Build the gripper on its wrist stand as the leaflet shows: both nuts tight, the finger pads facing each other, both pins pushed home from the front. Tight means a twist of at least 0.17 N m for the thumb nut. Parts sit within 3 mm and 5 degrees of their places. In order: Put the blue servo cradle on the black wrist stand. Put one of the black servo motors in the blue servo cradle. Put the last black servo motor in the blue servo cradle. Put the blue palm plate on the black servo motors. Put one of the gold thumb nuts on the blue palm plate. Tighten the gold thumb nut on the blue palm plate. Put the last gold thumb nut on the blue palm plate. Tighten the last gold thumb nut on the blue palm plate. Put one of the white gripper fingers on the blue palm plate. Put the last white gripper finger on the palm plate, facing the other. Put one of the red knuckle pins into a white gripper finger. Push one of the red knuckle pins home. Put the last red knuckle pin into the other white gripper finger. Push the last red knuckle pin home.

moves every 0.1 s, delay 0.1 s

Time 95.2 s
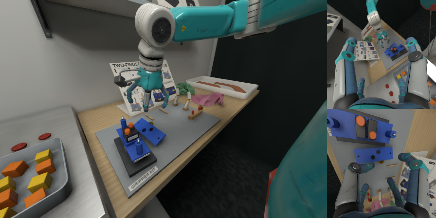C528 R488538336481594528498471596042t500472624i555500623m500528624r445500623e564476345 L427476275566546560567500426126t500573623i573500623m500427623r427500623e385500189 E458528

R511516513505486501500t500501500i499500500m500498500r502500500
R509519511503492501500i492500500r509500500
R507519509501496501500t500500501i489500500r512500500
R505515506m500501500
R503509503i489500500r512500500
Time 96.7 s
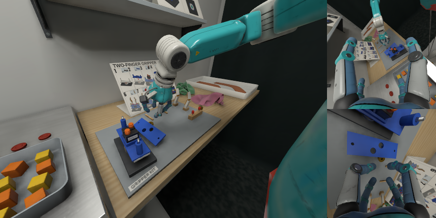C528 R493549343474592529481465592037t500475623i526500623m500525623r474500623e574479343 L427476275566546560567500426126t500573623i573500623m500427623r427500623e385500189 E458528

R502499500493506500500t500508497i488500495m500489496r512500495
R504499500488510499500t500501499i497500499m500497499r503500499
R505499501483513499500t500509496i487500495m500487495r513500495
R505499501479516499500t500498501i503500502m500503502r496500502
R507500501477518499500t500502500i497500499m500496499r503500499
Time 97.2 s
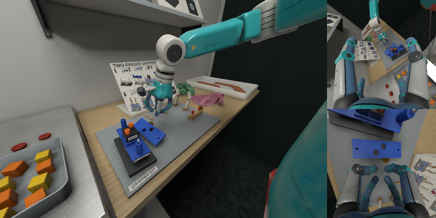C528 R495549343479597513498487599020t500482621i516500620m500516620r484500620e575478343 L427476275566546560567500426126t500573623i573500623m500427623r427500623e385500189 E458528

R507500501477519499500t500496503i506500503m500506503r494500503
R507500501476519499500t500502500i497500499m500496499r503500499
R507500501476519499500t500498501i504500502m500504502r497500502
R507500501476519499500
R507500501476519499500t500498501
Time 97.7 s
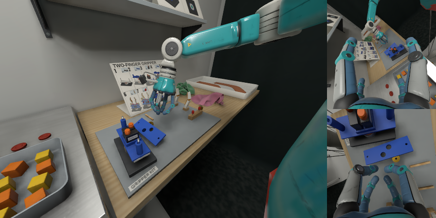C528 R498550344479595476534530589023t500481622i518500622m500517622r482500622e577480343 L427476275566546560567500426126t500573623i573500623m500427623r427500623e385500189 E458528

R507500501476519500500r498500501
R507500500476519500500
R507500500476519499500m500501500
R507501501476519499500
R507501501476519499500e506510496
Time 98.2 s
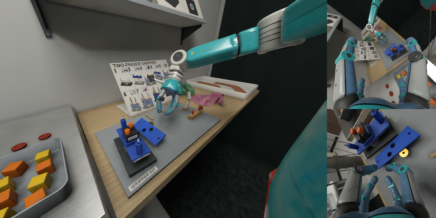C528 R502551344466577446562562549028t500479623i520500623m500520623r480500623e580486341 L427476275566546560567500426126t500573623i573500623m500427623r427500623e385500189 E458528

R508501501476519499500
R508501501477519499500
R508501500477519499500
R507502499478517499500
R504505498481515500500
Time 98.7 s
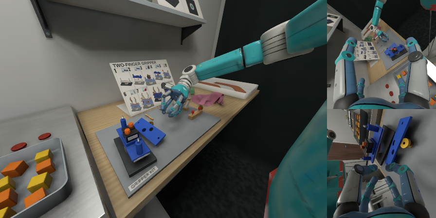C528 R505551344444550434571570493028t500479623i520500623m500521623r480500623e585492338 L427476275566546560567500426126t500573623i573500623m500427623r427500623e385500189 E458528

R502509497486512500500
R499513496491507500500
R497515495495504500500
R495516494
R496513495
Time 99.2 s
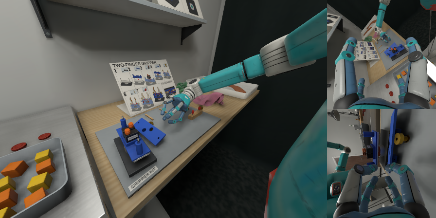C528 R505558342434537435568566468028t500479623i520500623m500521623r480500623e586500335 L427476275566546560567500426126t500573623i573500623m500427623r427500623e385500189 E458528

R497509496
R499505498
hold
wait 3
R500499499
hold
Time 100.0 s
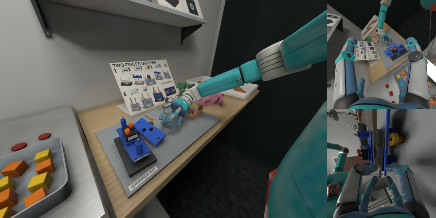C528 R503562341434538435568566468028t500479623i520500623m500521623r480500623e584503334 L427476275566546560567500426126t500573623i573500623m500427623r427500623e385500189 E458528

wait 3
R500500499
R499501498
R499502497
R499503497
R498503497
R498503497
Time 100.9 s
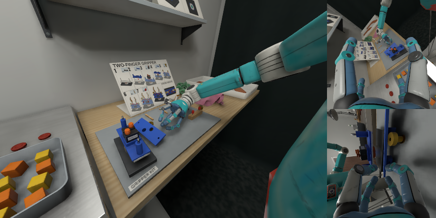C528 R503564340434538435568566468028t500479623i520500623m500521623r480500623e583504334 L427476275566546560567500426126t500573623i573500623m500427623r427500623e385500189 E458528

R498503497
R499503497
R499503497
R498503497
R497503497
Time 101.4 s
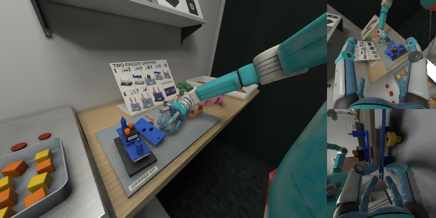C528 R501566339434538435568566468028t500479623i520500623m500521623r480500623e582506334 L427476275566546560567500426126t500573623i573500623m500427623r427500623e385500189 E458528

R498502497
R497501496
R497501495
R497501496
R497501496
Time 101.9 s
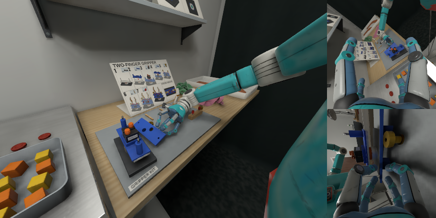C528 R500568337434538435568566469028t500479623i520500623m500521623r480500623e581507333 L427476275566546560567500426126t500573623i573500623m500427623r427500623e385500189 E458528

R496500496
R497500496
R498500497
R499500498
hold
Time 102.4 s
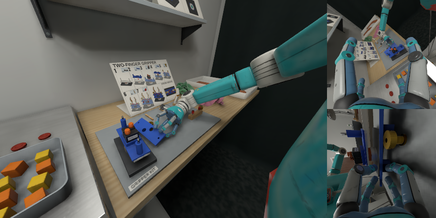C528 R498569336434538435568566469028t500479623i520500623m500521623r480500623e580508333 L427476275566546560567500426126t500573623i573500623m500427623r427500623e385500189 E458528

hold
Rt500503500i498500500m500498500r502500500
Rt500505500i496500500m500495500r505500500
Rt500505500
Rt500505500i495500500m500495500r505500500
Rt500505500i495500500m500495500r505500500
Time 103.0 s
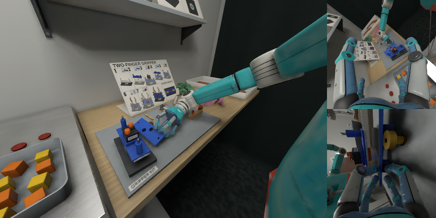C528 R498569335434538435568566469020t500484623i517500623m500517623r483500623e580508333 L427476275566546560567500426126t500573623i573500623m500427623r427500623e385500189 E458528

Rt500505500i495500500m500495500r505500500
Rt500505500i495500500m500495500r505500500
Rt500499500i495500500m500495500r506500500
Ri495500500m500499500r504500500
Rt500510495i489500494m500488493r512500493
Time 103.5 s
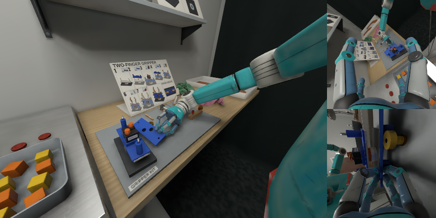C528 R498569335434538435568566469012t500487624i512500624m500512624r488500624e580508333 L427476275566546560567500426126t500573623i573500623m500427623r427500623e385500189 E458528

Rt500520488i476500482m500475482r526500481
Rt500525484i469500474m500468474r532500473
Rt500518488i475500481m500474481r526500480
Rr525500481
Rt500517489
hold
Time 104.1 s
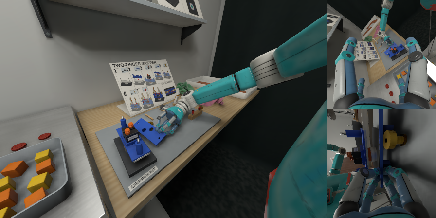C528 R498569335434538435568566469006t500491622i510500622m500510622r490500623e580508333 L427476275566546560567500426126t500573623i573500623m500427623r427500623e385500189 E458528

hold
R501497499
R501495500
R501491500
R501488500500500500500
R501487500
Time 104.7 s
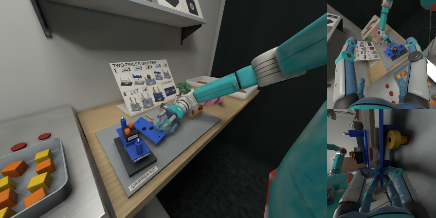C528 R498567335434538435568566469006t500491622i510500622m500510622r490500623e581507333 L427476275566546560567500426126t500573623i573500623m500427623r427500623e385500189 E458528

R501487500
R501489500t500519488i474501481m500473480r527501480
R501492500t500521485i471501477m500470476r530501476
R501495500t500523483i469501473m500468473r532501472
Rt500524481i468501471m500467470r533501470
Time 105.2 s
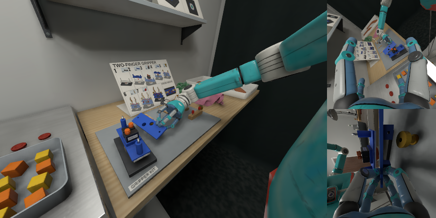C528 R498562336434538435568566468006t500491622i510500622m500510622r491500623e583504334 L427476275566546560567500426126t500573623i573500623m500427623r427500623e385500189 E458528

Ri468501471r533501470
Rt500524482i468501471r533501470
Ri468501472r533501470
Ri468501472r533501470
Ri468501472r533501470
Ri468502472r533502470
Ri468502472r533502470
R501495500i468502472r533502470
R501490500499500499500i468502472r533502470
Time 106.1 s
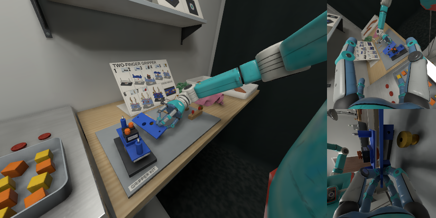C528 R498562336434538435568566468005t500491622i510500622m500510622r491500623e584504334 L427476275566546560567500426126t500573623i573500623m500427623r427500623e385500189 E458528

R501483500498501498500i468502472r533502470
R502477500497502498500i468502472r533502470
R503472502494503496500i468502472r533502470
R502470502491504493500i468502472r533502470e506479505
R501472502487506491500i468502472r533502470
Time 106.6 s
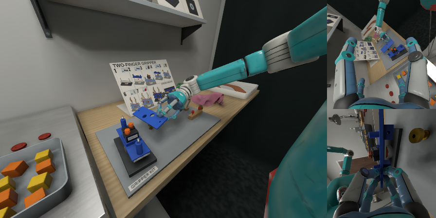C528 R499551337433537435571559461005t500491622i510500622m500510622r491500623e587498335 L427476275566546560567500426126t500573623i573500623m500427623r427500623e385500189 E458528

R500476502483508488500i468502472r533502470
R499480502480509485500i468502472m500466470r533502470
R498482502478510484500i468503472r533503470
R498483502477510484500i468503472r533503470
R499484502477510483500i468503472r533503470
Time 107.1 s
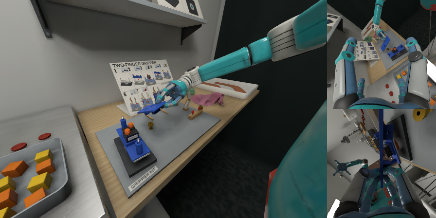C528 R498539338431531435572520433005t500491622i510500622m500510622r491500623e588490337 L427476275566546560567500426126t500573623i573500623m500427623r427500623e385500189 E458528

R499487502476510483500i468503472r533503470
R499490501476509483500i468503472r533503470
R500493500476508483500i468503472r533503470
R500495500476508483500i468503472r533503470
R500497500476507484500i468503472r533503470
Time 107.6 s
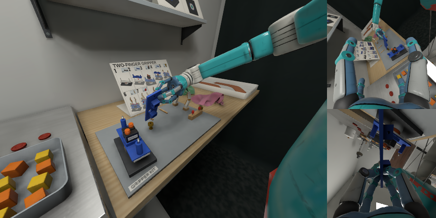C528 R497534339428524436556465424005t500491622i510500622m500510622r491500623e588486338 L427476275566546560567500426126t500573623i573500623m500427623r427500623e385500189 E458528

R501498500475507484500i468503472r533503470e496497502
R501499499475507483500i468503472r533503471
R500499499476507483500i468503472m500467471r533503471
R499499499475507484500i468503472r533503471
R499499499475506484500i468503472m500466470r533503471
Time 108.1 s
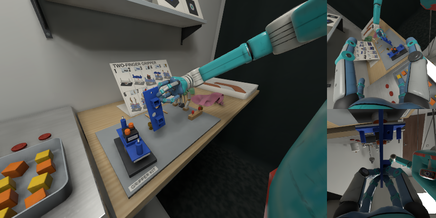C528 R497534339424517437527420446005t500491622i509500622m500510622r491500623e587485339 L427476275566546560567500426126t500573623i573500623m500427623r427500623e385500189 E458528

R496499499475505483500i468503472r533503471
R494499499475505483500i468503471r533503470
R493499499474504484500i468503471r533503470
R492500498474504485500i468503472m500467471r533503471
R491500498474504485500i468503472r533503471
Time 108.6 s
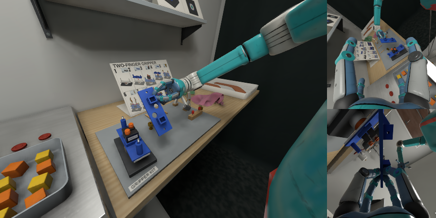C528 R494534339422510438494401490005t500491622i509500622m500510622r491500623e584485340 L427476275566546560567500426126t500573623i573500623m500427623r427500623e385500189 E458528

R490500498475504484500i468504472r533504471
R488501497476503485500i468504472m500466470r533504471
R486502495478503487500t500520486i472504477m501470476r529504477e488503503
R483504493482502489500t500517489i476504482m501474481r525504482e486504503
R480507490484501491500i476504482m501473480r525505482e484508502
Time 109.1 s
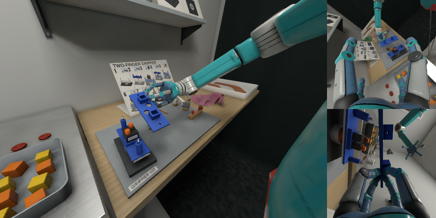C528 R487536337419505441469412535006t500491622i509500622m500510622r491500623e579487341 L427476275566546560567500426126t500573623i573500623m500427623r427500623e385500189 E458528

R479508489486501493500t500517489i476505482r525505482e483510501
R479508489488501493500i476505482r525505482
R482510490490501494500i476505482r525505482
R486512492492501496500i476505482r525505482
R491512495495501497500i476505482m501473479r524505482
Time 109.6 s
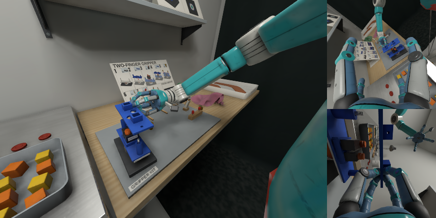C528 R476541332418501442460427555006t500491622i510500622m500510622r491500623e570492342 L427476275566546560567500426126t500573623i573500623m500427623r427500623e385500189 E458528

R495512496i476505482r524505482
R498509498i476505482m501473479r524505482
R500505499500500500500i476505482r524505482
R501502499i476505482r524505482
R501500499i476505482r524505482
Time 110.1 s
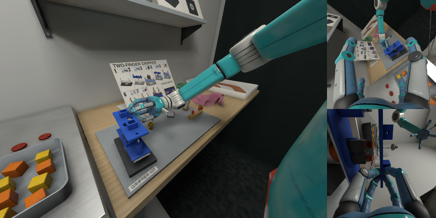C528 R474547331418501443459430558006t500491622i509500622m500510622r490500623e566497341 L427476275566546560567500426126t500573623i573500623m500427623r427500623e385500189 E458528

Ri476505482r524505482
Ri476505482m501472479r524505482
Ri476505482m501472479r524505482
Ri476505483m501472479r524505483
Ri476505483m501472479r524505483
Ri476505483m501472479r524505483
Ri476505482r524505482
R501499499i476505482r524505482
R501500499i476505482m501472478r524505482
R501502499499500500500i476505482m501472478r524506482
R501503499i476505482m501472478r524506482
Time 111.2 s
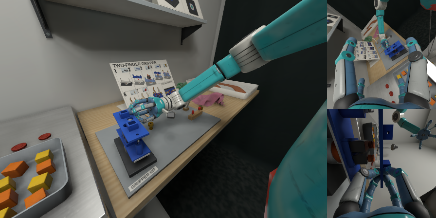C528 R474548331418501443459430558006t500491622i509500622m500510622r490500623e566497340 L427476275566546560567500426126t500573623i573500623m500427623r427500623e385500189 E458528

R501503499i476506482m501472478r524506482
R501503499i476506483m501472478r524506483
R500503499i476506483m501472478r524506483
R500503499i476506483m501472478r524506483
R500504499t500519487i473505479m501469474r527505479
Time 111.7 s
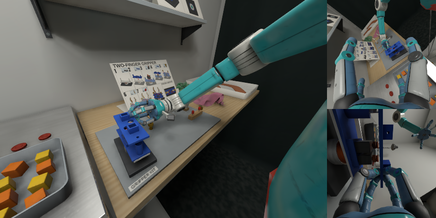C528 R474550331418501442458430558006t500491622i509500622m500510622r490500623e565499340 L427476275566546560567500426126t500573623i573500623m500427623r427500623e385500189 E458528

R501504499t500521484i470505475m501467470r530505475
R501503499t500523482i468505472m501464466r533505472
R500502500i468505472m501465467r533505472
R500502500i468505472m501467471r532505472
R501497499t500523483i468505472r532505472
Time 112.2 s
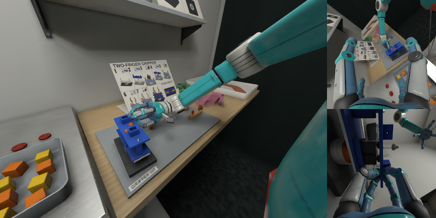C528 R474552331418501442458430558005t500491622i509500622m500510622r491500623e564501339 L427476275566546560567500426126t500573623i573500623m500427623r427500623e385500189 E458528

Ri468505472r532505472
Ri468505472m501466470r532505472
Ri468505472r532505472
Ri468505472r532505472
Ri468505472r532505472
R500499500i468505472r532505472
R500500500i468505472r532505472
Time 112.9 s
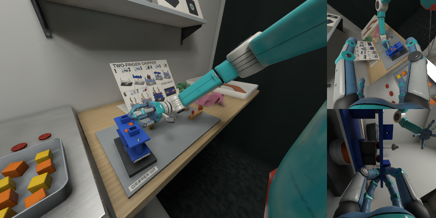C528 R474552331418501442458430558005t500491622i509500622m500510622r491500622e564501339 L427476275566546560567500426126t500573623i573500623m500427623r427500623e385500189 E458528

R501501500i468505472r532505472
R501502499i468505472r532505472
R501502499i468505472r532505472
Ri468505472r532506472
Ri468506472r532506472
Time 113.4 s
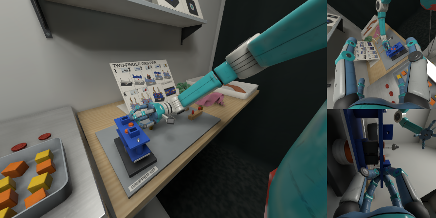C528 R474553331418501442458430558005t500491622i509500622m500510622r491500622e564502339 L427476275566546560567500426126t500573623i573500623m500427623r427500623e385500189 E458528

Ri469506473r532506472
Ri469506473r532506472
Rt500515490i478502484m500476482r523502484
Rt500504498i494501497m500494497r506501497
Rt500499500i501500500m500501500r499500500
Rt500498500i502500500m500502500r497500500
Rt500497500i503500500m500503500r497500500
Rt500495500i505500500m500505500r494500500
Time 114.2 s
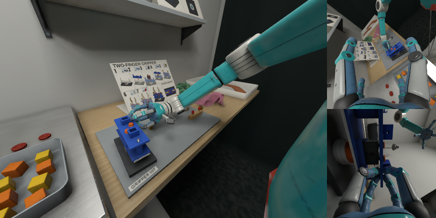C528 R474553331418501442458430558010t500488622i512500623m500512623r488500623e564502339 L427476275566546560567500426126t500573623i573500623m500427623r427500623e385500189 E458528

R500499500t500494500i506500500m500506500r493500500
Rt500493500m500506500
Rt500497500m500503500r497500500
Rt500499501
Rm500500501
hold
R501498500
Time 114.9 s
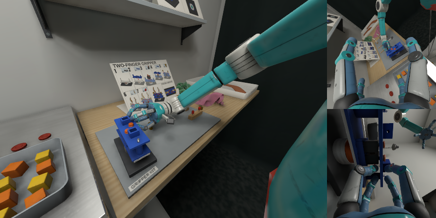C528 R474553331418501442458430558024t500482623i518500623m500518623r482500623e564502339 L427476275566546560567500426126t500573623i573500623m500427623r427500623e385500189 E458528

R504498501
R507498503
R510499506
R511499507
R510499506
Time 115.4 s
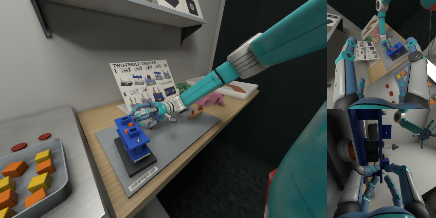C528 R477553333418501442458430558023t500482623i518500623m500518623r482500623e565502339 L427476275566546560567500426126t500573623i573500623m500427623r427500623e385500189 E458528

R507499504
hold
hold
R500492499
R500485499501500500500
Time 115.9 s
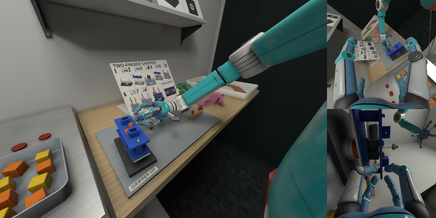C528 R479553335418501442458430558023t500482623i518500623m500518623r482500623e566501339 L427476275566546560567500426126t500573623i573500623m500427623r427500623e385500189 E458528

R501479499504498501500
R502476500507494502500t500496500i504500501m500504500r496500501
R502477501512490503500t500493500i507500501m500507500r493500501
R503482501518486503500
R504489502523482504500i505500500r496500500
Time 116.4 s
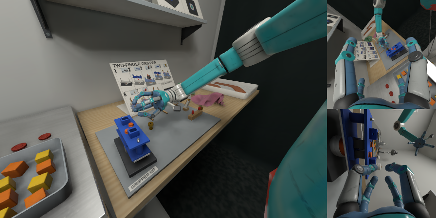C528 R480543335425507434455421543032t500477623i522500623m500522623r478500624e568493342 L427476275566546560567500426126t500573623i573500623m500427623r427500623e385500189 E458528

R504495502526479506500
R503497502527478506500
R503498502527478505500
R504497501528478506500
R504497501528478506500
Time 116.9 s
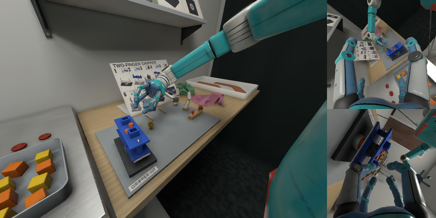C528 R482541336453538420459411481037t500475623i525500623m500525624r475500623e559483344 L427476275566546560567500426126t500573623i573500623m500427623r427500623e385500189 E458528

R504498501528478506500e490474502
R504498501528478506500e493471501
R504497501528478506500
R504497500528478505500
R505498500528479505500
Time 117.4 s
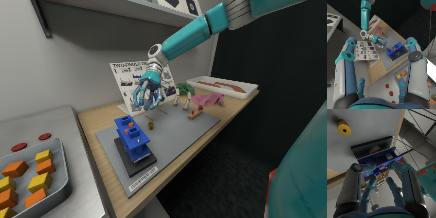C528 R485541338479574436489434426037t500475623i525500623m500525624r475500623e554469345 L427476275566546560567500426126t500573623i573500623m500427623r427500623e385500189 E458528

R505498501528478506500
R505498500528478506500
R505498500528478506500
R506499501528478505500
R506499502528478505500
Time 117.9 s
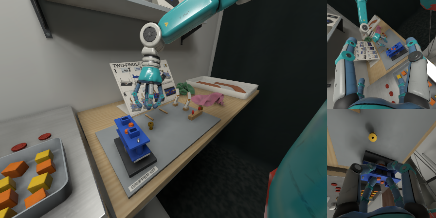C528 R487541339489596476532481407037t500475623i525500623m500525624r475500623e556455344 L427476275566546560567500426126t500573623i573500623m500427623r427500623e385500189 E458528

R506499502528478506500
R506500502528479506500
R506503502526480505500
R506506502522482505500
R506510503517487504500
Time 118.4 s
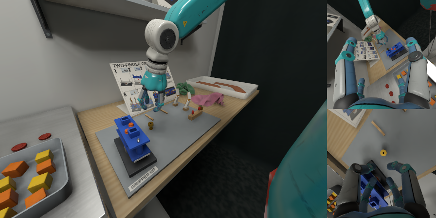C528 R490542341479596519565528430037t500475623i525500623m500525624r475500623e557447342 L427476275566546560567500426126t500573623i573500623m500427623r427500623e385500189 E458528

R506513504512492503500
R504513503506495501500
R503510501502498500500
R502505500
R501501500
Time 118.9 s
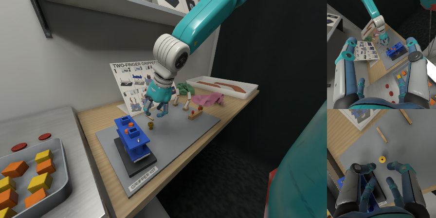C528 R493549342474592530572539443037t500475623i525500623m500525624r475500623e558453344 L427476275566546560567500426126t500573623i573500623m500427623r427500623e385500189 E458528

hold
hold
hold
R499502501498500498500
R497506503495500496500e487497499
R495512506491500493500
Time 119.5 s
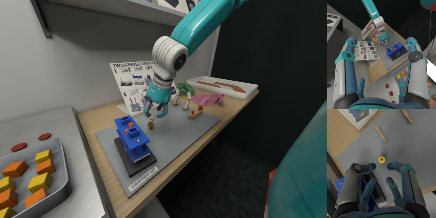C528 R492550343476593528573537442037t500475623i525500623m500525624r475500623e558453344 L427476275566546560567500426126t500573623i573500623m500427623r427500623e385500189 E458528

R493517508488500490500
R491520510487500488500
R491523510486500488500
R492522507488500490500
R495520505491499493500
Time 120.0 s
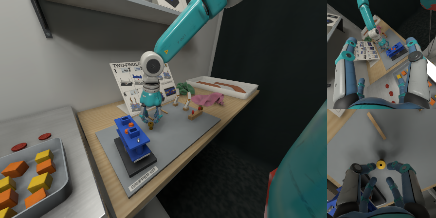C528 R488562348495600506577508436037t500475623i525500623m500525624r475500623e544457343 L427476275566546560567500426126t500573623i573500623m500427623r427500623e385500189 E458528

R498515502495499496500
R500510500498500499500
R500506499
R500504499t500505500i496500500m500495500r505500500
Rt500506500i495500500m500494500r506500500
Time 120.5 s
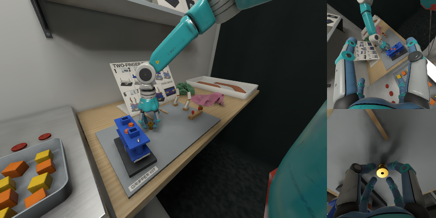C528 R487569349499600500577500437037t500475623i525500623m500525624r475500623e540466343 L427476275566546560567500426126t500573623i573500623m500427623r427500623e385500189 E458528

Ri495500500
Rt500506500i495500500m500494500r506500500
Rt500506500i495500500m500494500r506500500
Rt500506500i499500500m500494500r506500500
Rt500500499m500493499r506500499
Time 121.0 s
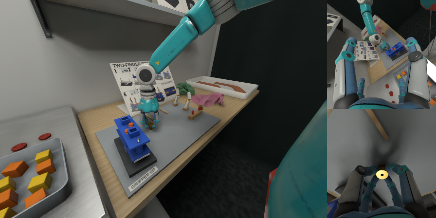C528 R487569349499600500577500437021t500483624i520500624m500518624r483500624e539466343 L427476275566546560567500426126t500573623i573500623m500427623r427500623e385500189 E458528

Rt500500499m500498499r506500499
Rt500507497i492500497m500491496r507500497
Rt500516493i480500490m500481489r517500490
Rt500523488i470500482m500471481r526500482
Rt500518490i476500487m500475485r522500486
